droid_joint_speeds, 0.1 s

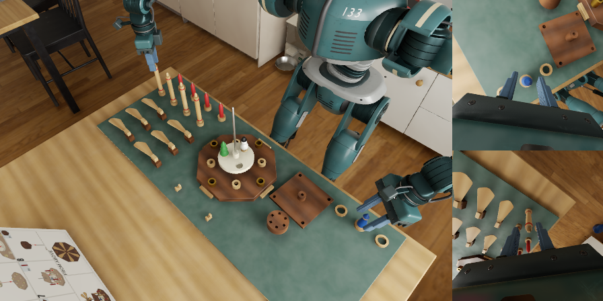R joints 121 70 -123 97 -80 85 -112, 443 -413 148, 0 1 -100, -70 -71 -1, 34. L joints 102 97 -118 121 90 -48 -20, 383 367 59, 39 -32 -86, -64 -77 0, 40. Torso joints 399. Base. Camera 864 421 833, -39 -46 -79, -72 69 -5

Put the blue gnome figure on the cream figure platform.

[0.00, 0.00, 0.00, 0.00, 0.00, 0.00, 0.00, 0.69, 0.00, 0.00, 0.00, 0.00, 0.00, 0.00, 0.00, 1.00, 0.000, 0.000, 0.000, 0.00]
